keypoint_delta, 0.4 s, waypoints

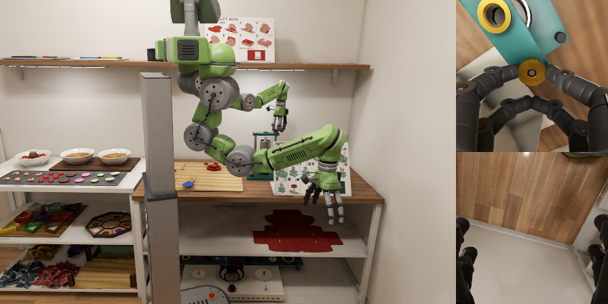R 325 508 959, 0 100 0, -32 0 95, 126, tips 18 -74 147, 18 74 147, -18 74 147, -18 -74 147. L 315 448 1862, 0 100 1, 55 0 84, 21, tips 19 18 146, 18 -19 146, -18 -5 142, -18 5 141. Base. Camera 1522, 0 30 95, 100 -1 0

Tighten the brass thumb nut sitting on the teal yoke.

R500500500 L486500491503500469495500534t500475489i500535483m500519489r500481489 B500500500
